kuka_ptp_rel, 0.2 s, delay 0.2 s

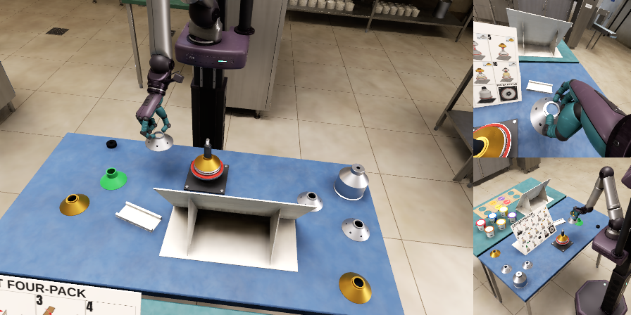R joints 27 41 11 126 -4 -28 24, 505 -76 200, 21 31 -93, 83 -55 0, 17, tips 17 25 107, 17 69 108, 6 45 63, -10 43 56, -22 42 51. Torso joints 887. Base. Camera 1306 211 893, -73 -2 -68, -9 99 7

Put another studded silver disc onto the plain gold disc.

PTP_REL {A1 -6.38, A2 -2.06, A3 0.47, A4 1.63, A5 4.10, A6 -0.34, A7 -1.43}
GRIP(2.3)
SET_thumb({thumb_x -0.6, thumb_y -1.0, thumb_z 0.1})
SET_index({index_x 0.0, index_y 1.0, index_z 1.1})
